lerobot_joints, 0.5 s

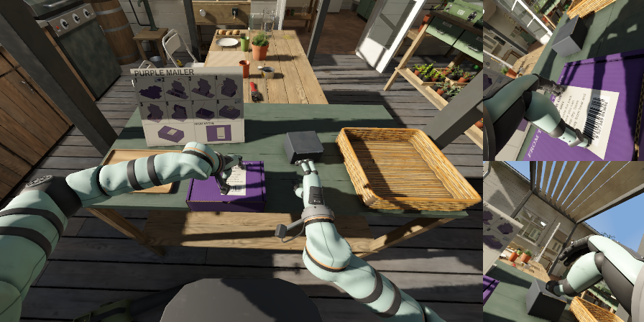R joints 4 34 -41 140 -35 -72 100, 413 -149 173, 82 13 -56, 57 -21 79, 40, tips 13 13 104, 18 66 105, 3 65 105. L joints 58 41 -62 112 58 -77 68, 466 29 85, 4 -3 -100, -81 58 -5, 81, tips 12 8 103, 19 -86 105, 4 -88 104. Torso joints 257. Base. Head 0 45. Camera 130 0 578, 63 0 -78, 0 -100 0
{"right_j1.pos": 3.8, "right_j2.pos": 33.7, "right_j3.pos": -41.5, "right_j4.pos": 139.6, "right_j5.pos": -35.1, "right_j6.pos": -72.4, "right_j7.pos": 100.3, "right_grip.pos": 49, "right_thumb_x.pos": 12.7, "right_thumb_y.pos": 13.4, "right_thumb_z.pos": 104.1, "right_index_x.pos": 17.9, "right_index_y.pos": 66.0, "right_index_z.pos": 104.8, "right_middle_x.pos": 3.3, "right_middle_y.pos": 65.3, "right_middle_z.pos": 105.0, "left_j1.pos": 58.2, "left_j2.pos": 41.2, "left_j3.pos": -62.0, "left_j4.pos": 112.4, "left_j5.pos": 58.3, "left_j6.pos": -76.6, "left_j7.pos": 68.4, "left_grip.pos": 100, "left_thumb_x.pos": 12.4, "left_thumb_y.pos": 8.2, "left_thumb_z.pos": 103.4, "left_index_x.pos": 18.8, "left_index_y.pos": -85.7, "left_index_z.pos": 105.4, "left_middle_x.pos": 3.8, "left_middle_y.pos": -88.5, "left_middle_z.pos": 104.5, "t1.pos": 257.0, "forward.pos": 0.0, "left.pos": 0.0, "turn_left.pos": 0.0, "pan.pos": -0.1, "tilt.pos": 44.7}

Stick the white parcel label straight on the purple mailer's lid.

{"right_j1.pos": 3.8, "right_j2.pos": 33.6, "right_j3.pos": -41.5, "right_j4.pos": 139.5, "right_j5.pos": -35.1, "right_j6.pos": -72.3, "right_j7.pos": 100.3, "right_grip.pos": 49, "right_thumb_x.pos": 12.8, "right_thumb_y.pos": 13.2, "right_thumb_z.pos": 104.1, "right_index_x.pos": 17.9, "right_index_y.pos": 66.1, "right_index_z.pos": 104.8, "right_middle_x.pos": 3.3, "right_middle_y.pos": 65.4, "right_middle_z.pos": 105.0, "left_j1.pos": 56.6, "left_j2.pos": 35.8, "left_j3.pos": -61.4, "left_j4.pos": 113.9, "left_j5.pos": 54.7, "left_j6.pos": -95.3, "left_j7.pos": 92.9, "left_grip.pos": 95, "left_thumb_x.pos": 16.7, "left_thumb_y.pos": 3.8, "left_thumb_z.pos": 104.7, "left_index_x.pos": 17.8, "left_index_y.pos": -85.7, "left_index_z.pos": 105.4, "left_middle_x.pos": 3.7, "left_middle_y.pos": -85.7, "left_middle_z.pos": 105.2, "t1.pos": 257.0, "forward.pos": 0.0, "left.pos": 0.0, "turn_left.pos": 0.0, "pan.pos": 0.1, "tilt.pos": 44.6}
